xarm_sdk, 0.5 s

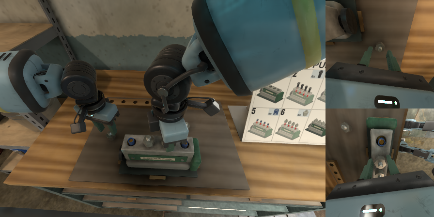R 376 1 144, 0 0 -100, -96 -28 0, 38. L 443 212 75, -1 0 -100, 23 97 0, 41. Base. Head 3 48. Camera 195 4 473, 67 4 -74, 6 -100 0
right.set_servo_cartesian([375.6, 1.1, 144.4, -179.9, 0.1, -74.0])
right.set_gripper_position(291)
left.set_servo_cartesian([442.7, 211.6, 75.0, -179.8, -0.4, 166.8])
left.set_gripper_position(314)
base.move(0.0, 0.0, 0.0)
head.move(3.2, 48.1)

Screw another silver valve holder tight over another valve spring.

right.set_servo_cartesian([373.2, 2.2, 145.8, -180.4, 0.3, -50.3])
left.set_servo_cartesian([442.4, 211.7, 75.0, -179.8, -0.4, 166.8])
base.move(-0.1, 0.1, 0.0)
